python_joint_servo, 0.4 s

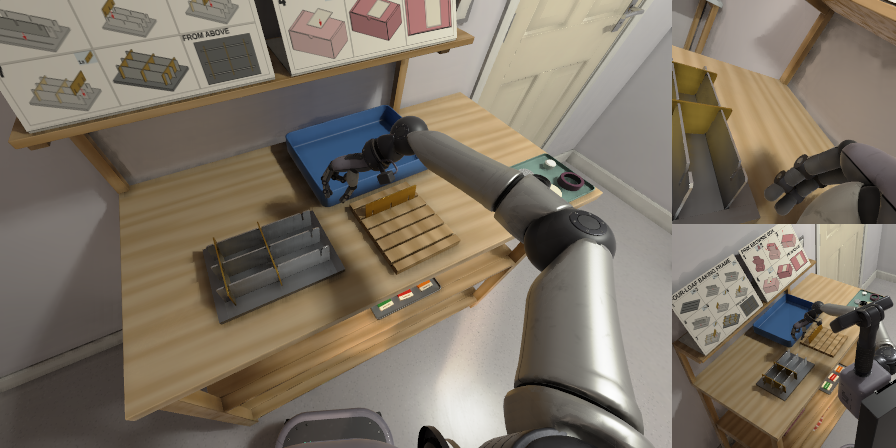R joints 86 39 90 73 -54 -56 -33, 565 -35 113, -20 26 -95, 49 86 13, 20, tips 12 23 105, 20 56 106, 5 56 106, -9 34 55. Torso joints 782. Base. Head -4 53. Camera 126 -6 587, 60 -4 -80, -7 -100 0
arm.servo_j([1.507, 0.674, 1.575, 1.280, -0.942, -0.982, -0.582])
arm.gripper.move(0.020)
arm.move_thumb(0.012, 0.023, 0.105)
arm.move_index(0.020, 0.056, 0.106)
arm.move_middle(0.005, 0.056, 0.106)
arm.move_ring(-0.009, 0.034, 0.055)
torso.move(0.782)
base.move(0.000, 0.000, 0.000)
head.move(-0.067, 0.921)

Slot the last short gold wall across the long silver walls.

arm.servo_j([1.544, 0.966, 1.495, 1.528, -1.062, -0.760, -0.277])
arm.move_index(0.020, 0.055, 0.106)
